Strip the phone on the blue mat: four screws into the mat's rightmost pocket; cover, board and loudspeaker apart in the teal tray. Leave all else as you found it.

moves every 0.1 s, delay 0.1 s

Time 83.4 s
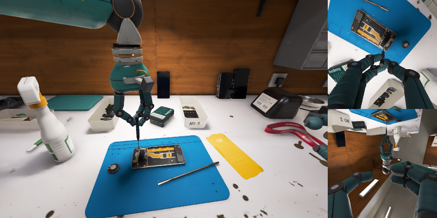C528 R553528287413500549451500413033t500474630i512525631m488524631e620518186 L480544320500600500418500442000t500509645i512493647m488502644e413476288 E499529

L500499499
L500500499
L500501500
L500503501
L500503500
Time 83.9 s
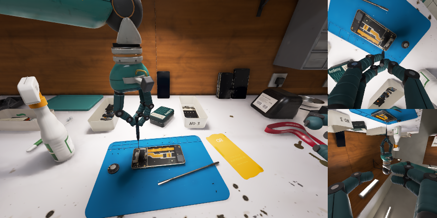C528 R553528287413500549451500413033t500474630i512525631m488524631e620518186 L480544320500600500418500442000t500509645i512493647m488502644e413476288 E499529

L500500500
hold
hold
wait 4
L500499500
L500498500
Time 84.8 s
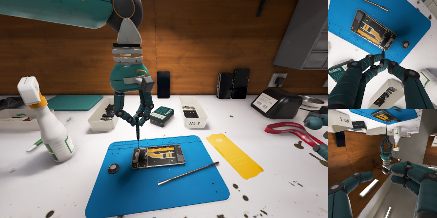C528 R553528287413500549451500413033t500474630i512525631m488524631e620518186 L481544320500600500418500442000t500509645i512493647m488502644e413476288 E499529

L500499500
L500501500
L500502500
L500503500
hold
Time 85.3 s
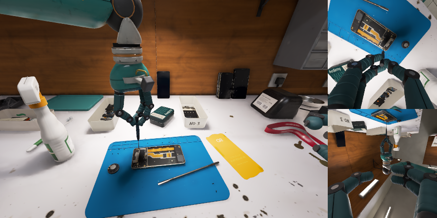C528 R553528287413500549451500413033t500474630i512525631m488524631e620518186 L481544320500600500418500442000t500509645i512493647m488502644e413476288 E499529

L500500500
hold
hold
hold
hold
hold
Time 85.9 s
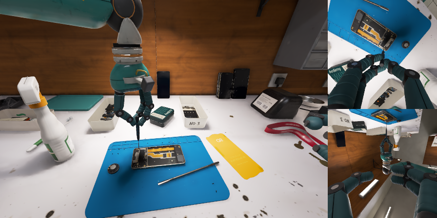C528 R553528287413500549451500413033t500474630i512525631m488524631e620518186 L481544320500600500418500442000t500509645i512493647m488502644e413476288 E499529

L500497500
L500494500
L500495500
hold
hold
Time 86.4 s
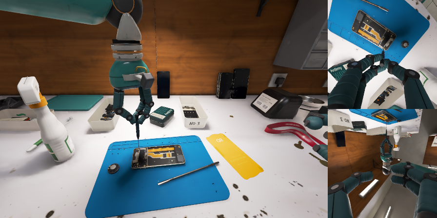C528 R553528287413500549451500413033t500474630i512525631m488524631e620518186 L481543320500600500418500442000t500509645i512493647m488502644e413475288 E499529

hold
L500501500
L500503499
L500504499
L500503500
L500502500
L500502500
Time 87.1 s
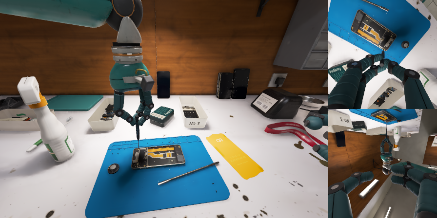C528 R553528287413500549451500413033t500474630i512525631m488524631e620518186 L481544320500600500418500442000t500509645i512493647m488502644e413476288 E499529

L500502500
L499502500
L499503500
L500500500
hold
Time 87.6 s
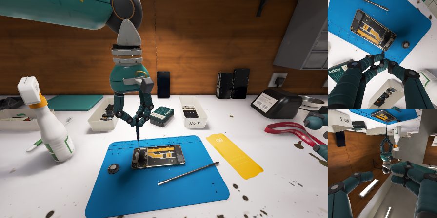C528 R553528287413500549451500413033t500474630i512525631m488524631e620518186 L480545320500600500418500442000t500509645i512493647m488502644e413476288 E499529

hold
hold
hold
hold
hold
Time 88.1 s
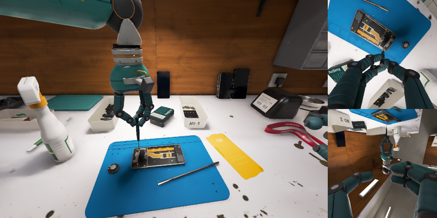C528 R553528287413500549451500413033t500474630i512525631m488524631e620518186 L481545320500600500418500442000t500509645i512493647m488502644e413476288 E499529

hold
hold
hold
hold
hold
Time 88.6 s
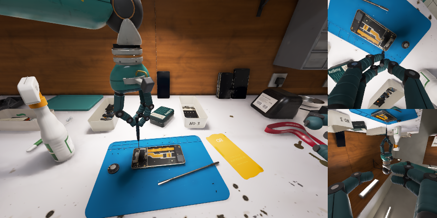C528 R553528287413500549451500413033t500474630i512525631m488524631e620518186 L481545320500600500418500442000t500509645i512493647m488502644e413476288 E499529

hold
L500496500
L500493500
L500494500
hold
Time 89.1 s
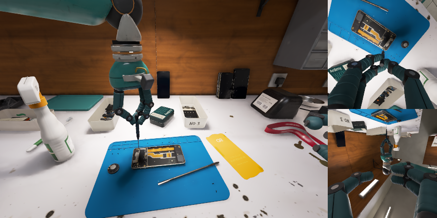C528 R553528287413500549451500413033t500474630i512525631m488524631e620518186 L480543320500600500418500442000t500509645i512493647m488502644e413475288 E499529

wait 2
L500501500
L500503501
L499504501
L499503500
L500503500
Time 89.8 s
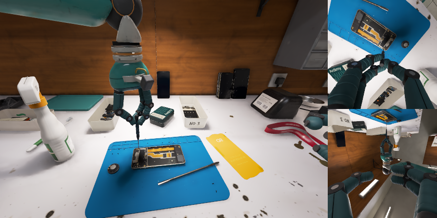C528 R553528287413500549451500413033t500474630i512525631m488524631e620518186 L480544320500600500418500442000t500509645i512493647m488502644e413476288 E499529

hold
L500502500
L500502500
L500500500
hold
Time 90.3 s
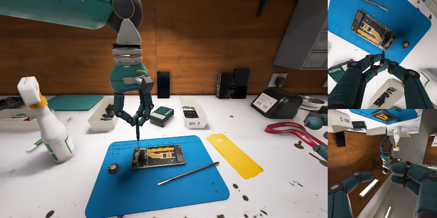C528 R553528287413500549451500413033t500474630i512525631m488524631e620518186 L480544320500600500418500442000t500509645i512493647m488502644e413476288 E499529

hold
hold
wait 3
L499500500500490500500
L498501500500474500500
L498501500500464500500
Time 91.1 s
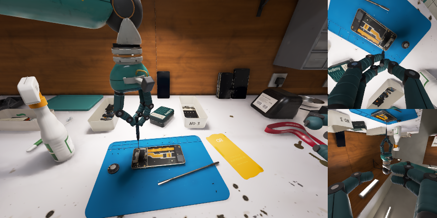C528 R553528287413500549451500413033t500474630i512525631m488524631e620518186 L480544320500600500422500438000t500509645i512493647m488502644e413476288 E499529

L498502500500461500500
L498502500500461500500
L498501500500461500500
L498501499500461500500
L498501499500462500500
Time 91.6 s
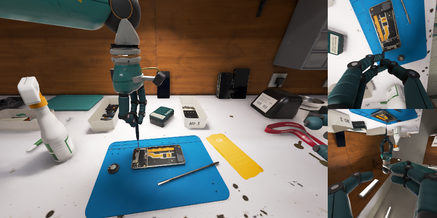C528 R553528287413500549451500413033t500474630i512525631m488524631e620518186 L479544320500600500481500402000t500509645i512493647m488502644e412478288 E499529

L498501498501462500500
L498501497501461500500
L499501498500461500500
L500502498500461500500
L500501498500461500500
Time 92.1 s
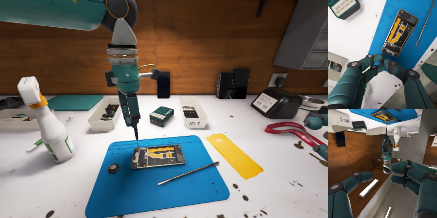C528 R553528287413500549451500413033t500474630i512525631m488524631e620518186 L478544320500600500551500414000t500509645i512493647m488502644e411479287 E499529

L500501498500462500500
L500502498500462500500
L501501497500461500500
L501501497500461500500
L501501497501462500500
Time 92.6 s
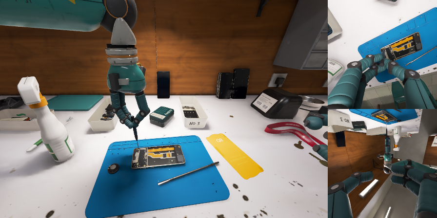C528 R553528287413500549451500413033t500474630i512525631m488524631e620518186 L478544319500600500595500470000t500509645i512493647m488502644e410481286 E499529

L501501498501462500500
L502501499500461500500
L503501498500461500500
L502502499500461500500
L502502499500461500500
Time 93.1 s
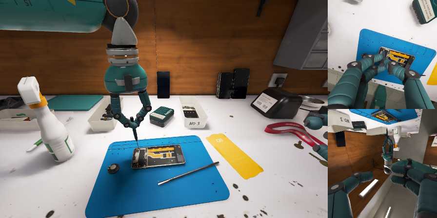C528 R553528287413500549451500413033t500474630i512525631m488524631e620518186 L479544318500600501591500541000t500509645i512493647m488502644e411484286 E499529

L502501499500462500500
L503501500500462500500
L503501500500461500500
L502501500500461500500
L502502500501461500500
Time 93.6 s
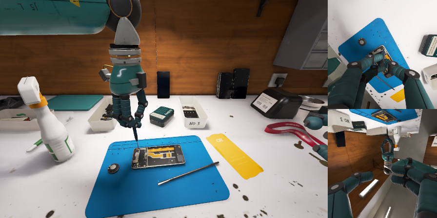C528 R553528287413500549451500413033t500474630i512525631m488524631e620518186 L480544317500600500541500591000t500509645i512493647m488502644e412487286 E499529

L502501501501462500500
L502501501500462500500
L502501502500461500500
L502501502500461500500
L501501502500461500500
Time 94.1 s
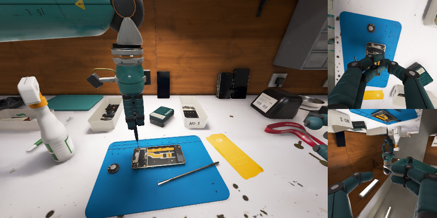C528 R553528287413500549451500413033t500474630i512525631m488524631e620518186 L481544318499600501470499595000t500509645i512493647m488502644e414490285 E499529

L500501502500462499500
L501502501501462500500
L500501502501461500500
L500501502500461500500
L500501502500461500500
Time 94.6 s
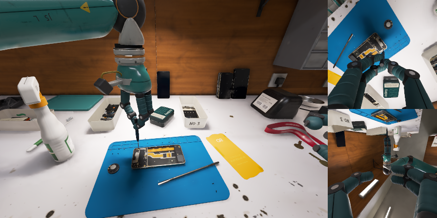C528 R553528287413500549451500413033t500474630i512525631m488524631e620518186 L481544319499600501414499552000t500509645i512493647m488502644e415494284 E499529

L500501502500461500500
L499502502500462500500
L499501501501472500500
L499501501500487500500
hold
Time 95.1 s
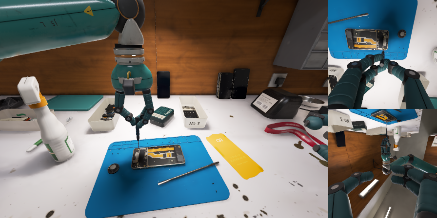C528 R553528287413500549451500413033t500474630i512525631m488524631e620518186 L481544320499600500401499487000t500509645i512493647m488502644e416497284 E499529

L500501500500500500500
hold
hold
L501499500
L501494500
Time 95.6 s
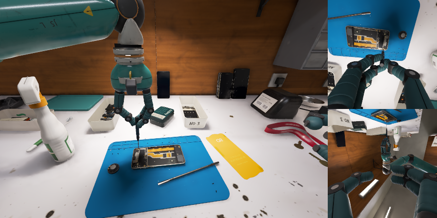C528 R553528287413500549451500413033t500474630i512525631m488524631e620518186 L481544320499600500401499484000t500509645i512493647m488502644e416497283 E499529

L501493499500515500500
L502495498500537500500
L502499497500551500500
L501500496500555500500
L500500497499556500500
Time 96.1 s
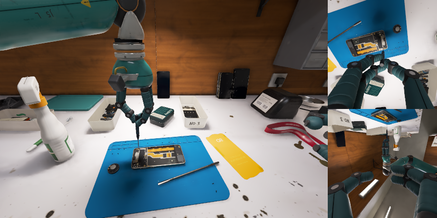C528 R553527287413500549451500413033t500474630i512525631m488524631e620518186 L482542319499600501404499529000t500509645i512493647m488502644e416494285 E499529

L499500497499556500500
L499500497499556500500
L499500497499556500500
L498500497500555500500
L497500497500555500500
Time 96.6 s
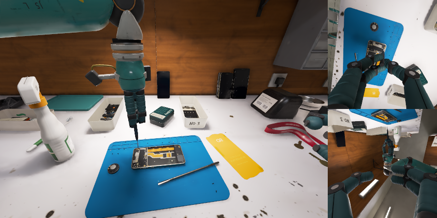C528 R553528287413500549451500413033t500474630i512525631m488524631e620518186 L481542317500600500478500598000t500509645i512493647m488502644e413488286 E499529

L497500499499556500500
L496500500499556500500
L496500500499555500500
L496500500500555500500
L497500501500556500500
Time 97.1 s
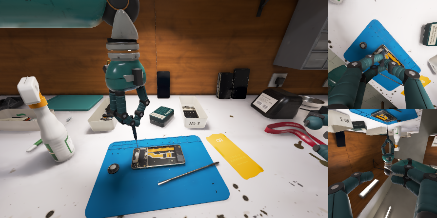C528 R553528287413500549451500413033t500474630i512525631m488524631e620518186 L479542317500600500573500569000t500509645i512493647m488502644e411484286 E499529

L498500503499556500500
L498500503499555500500
L498500503500555500500
L499500503500556500500
L499499503500556500500
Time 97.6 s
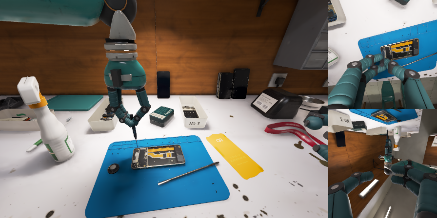C528 R553528287413500549451500413033t500474630i512525631m488524631e620518186 L478542318500600500596500473000t500509645i512493647m488502644e410480286 E499529

L500500503500556500500
L501500504499556500500
L502500504499555500500
L502500503500555500500
L503500502500556500500
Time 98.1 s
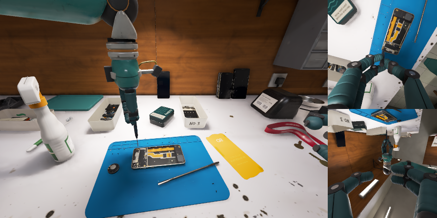C528 R553528287413500549451500413033t500474630i512525631m488524631e620518186 L478542320500600500525500403000t500509645i512493647m488502644e411477287 E499529

L504499502500556500500
L504500501500556500500
L503501500500555500500
L502501499500541500500
L501501500500519500500
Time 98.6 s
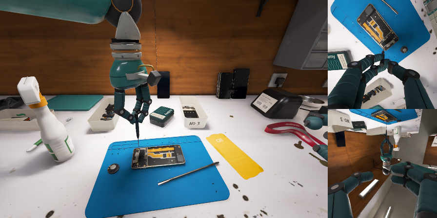C528 R553528287413500549451500413033t500474630i512525631m488524631e620518186 L480542320500600501429500430000t500509645i512493647m488502644e413475288 E499529

hold
hold
hold
L500501499
L499503499
L499503500
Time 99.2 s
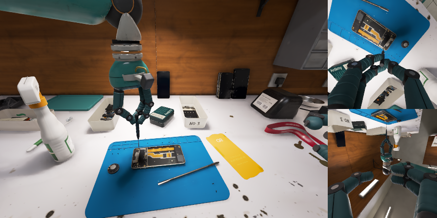C528 R553528287413500549451500413033t500474630i512525631m488524631e620518186 L480543320500600501418500442000t500509645i512493647m488502644e413475288 E499529

L499503500
L500503500
hold
L500502500
L500503500
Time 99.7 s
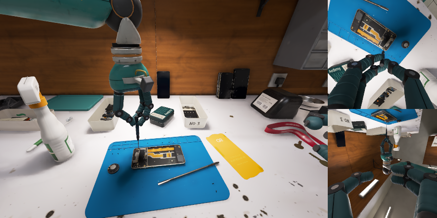C528 R553528287413500549451500413033t500474630i512525631m488524631e620518186 L480544320500600501418500442000t500509645i512493647m488502644e413476288 E499529

L500500500
hold
hold
hold
hold
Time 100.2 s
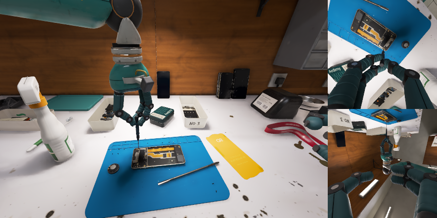C528 R553528287413500549451500413033t500474630i512525631m488524631e620518186 L480544320500600501418500442000t500509645i512493647m488502644e413476288 E499529

hold
L500500500500498500500
L499501500500486500500
L498501500500471500500
L497501500500463499500
L497501501500461499500
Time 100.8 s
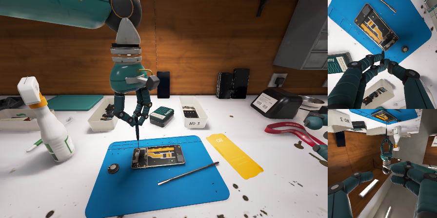C528 R553528287413500549451500413033t500474630i512525631m488524631e620518186 L480544320500600501438500421000t500509645i512493647m488502644e412476288 E499529

L499501500500461500500
L499501499500461500500
L499501499500462500500
L498501499500462500500
L499501498501461500500
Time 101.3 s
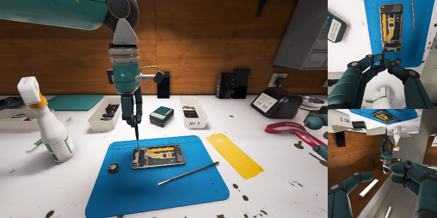C528 R553528287413500549451500413033t500474630i512525631m488524631e620518186 L479544320500600500506500400000t500509645i512493647m488502644e411478287 E499529

L499501497501461500500
L499501498500462499500
L499501498500462499500
L500501498500461500500
L500502498500461500500
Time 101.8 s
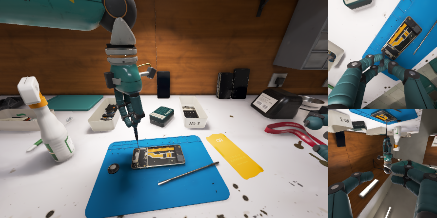C528 R553528287413500549451500413033t500474630i512525631m488524631e620518186 L478544319500600501571500429000t500509645i512493647m488502644e410480286 E499529

L500501498500461500500
L500501498500461500500
L502502497501462500500
L502501497501462500500
L502501498500461500500
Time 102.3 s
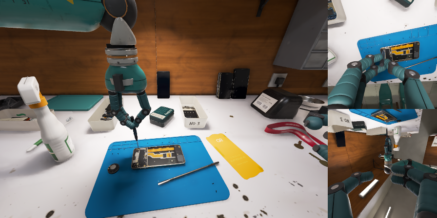C528 R553528287413500549451500413033t500474630i512525631m488524631e620518186 L479544318500600502600500494000t500509645i512493647m488502644e410482286 E499529

L502501499500461500500
L501501499500461499500
L501501499500462499500
L502502500500462500500
L503501500500461500500
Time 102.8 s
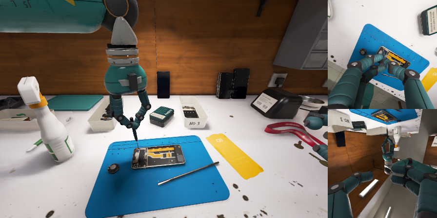C528 R553528287413500549451500413033t500474630i512525631m488524631e620518186 L479544317500600501578499562000t500509645i512493647m488502644e410485285 E499529

L503501500500461500500
L502501500500461500500
L502501501500461500500
L502501501500462500500
L502501501500462500500
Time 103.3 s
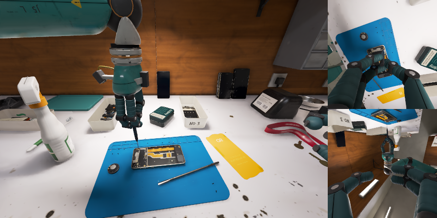C528 R553528287413500549451500413033t500474630i512525631m488524631e620518186 L481544318500600501517499599000t500509645i512493647m488502644e412488285 E499529

L502502501501461500500
L502502502501461500500
L501501502500461500500
L500501502500461499500
L500501502500462499500
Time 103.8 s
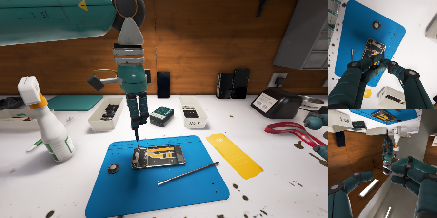C528 R553528287413500549451500413033t500474630i512525631m488524631e620518186 L481544318499600501447499585000t500509645i512493647m488502644e414491285 E499529

L501501502500462500500
L500502502500461500500
L500501502501461500500
L499501502501462500500
L499502502500462500500
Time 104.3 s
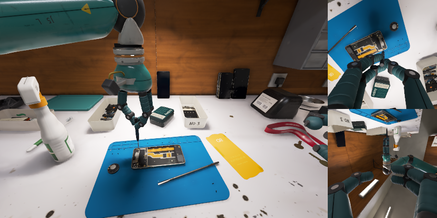C528 R553528287413500549451500413033t500474630i512525631m488524631e620518186 L481544319499600501404499528000t500509645i512493647m488502644e416495284 E499529

L498501502500463499500
L499501501500476500500
L500501501500491500500
Li500518491
hold
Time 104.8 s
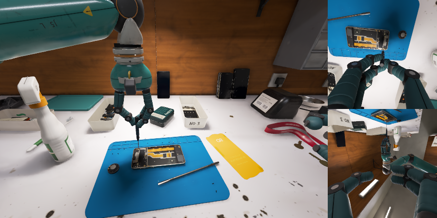C528 R553528287413500549451500413033t500474630i512525631m488524631e620518186 L481544320500600500401500485000t500509645i512493647m488502644e417498283 E499529

hold
L500497500
L501493500500503500500
L502493499500521500500
L502497497500542500500
